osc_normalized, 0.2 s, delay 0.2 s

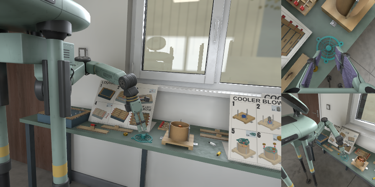R 498 -286 805, 20 -25 -95, -78 -63 0, 42. Base. Camera -302 -538 1114, 94 30 -16, 32 -95 6

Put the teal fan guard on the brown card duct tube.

[0.000, 0.000, 0.000, 0.000, 0.000, 0.000, 0.31, 0.000, 0.000, 0.000]
